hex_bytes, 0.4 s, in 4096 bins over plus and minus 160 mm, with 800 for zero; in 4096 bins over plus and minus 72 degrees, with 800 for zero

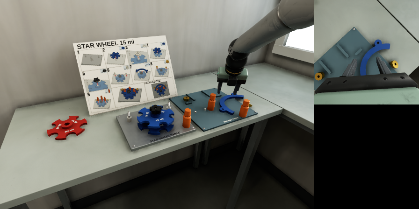R 318 372 742, 9 94 34, 97 -1 -23, 59. Base. Camera 422, 0 51 86, 100 0 0

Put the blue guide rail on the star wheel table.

8CE8DB81F9007544BD778800800800
